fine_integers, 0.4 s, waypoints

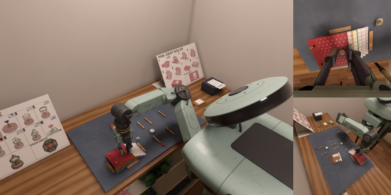R 525 198 894, 0 -1 -100, -21 -98 1, 26. Base. Camera -26 522 1685, 62 -51 -60, -64 -77 1
52486,19800,89381,31185,-3251,34,2575,0,0,0

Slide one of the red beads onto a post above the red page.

55064,17495,91496,31262,-3391,35,2599,-43,-13,-1
